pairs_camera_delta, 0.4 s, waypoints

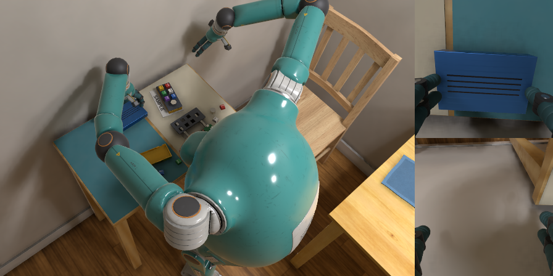R 11 -391 1575, -23 12 97, -77 59 -26, 126, tips 0 -75 145, 12 74 146, -12 74 146. L -302 -104 1437, -6 50 86, -75 54 -37, 102, tips 0 59 146, 12 -59 147, -12 -60 147. Base. Camera 1249, 7 -51 -86

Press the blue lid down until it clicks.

R: position x=+1 y=+1 z=+0 rotation rx=-0.4 ry=+0.1 rz=+0.0 index index_x=+0 index_y=+1 index_z=+0 middle middle_x=+0 middle_y=+0 middle_z=+0 | L: position x=+1 y=+0 z=-2 rotation rx=-0.2 ry=+0.1 rz=+0.7 grip=-2 thumb thumb_x=+0 thumb_y=+0 thumb_z=+0 index index_x=+0 index_y=+2 index_z=+0 middle middle_x=+0 middle_y=+2 middle_z=+0 | base forward=+0 left=+0 turn_left=+0.0
